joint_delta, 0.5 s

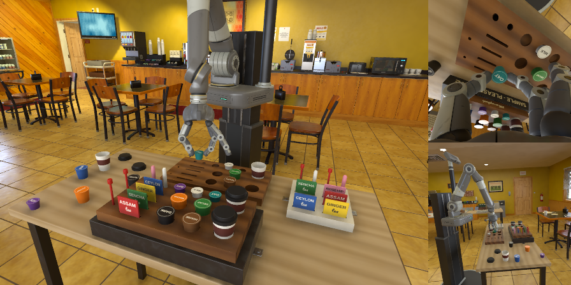R joints -10 24 16 138 -21 14 -98, 410 181 122, 10 11 -99, -72 69 0, 30, tips 0 -28 176, 30 106 171, 0 25 178, -30 106 171. Torso joints 847. Base. Camera 1004 790 478, -70 -62 -36, -67 74 1

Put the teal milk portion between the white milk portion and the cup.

R266504463549465435616485t500504499i500500500m500495498r500500500 B500500500
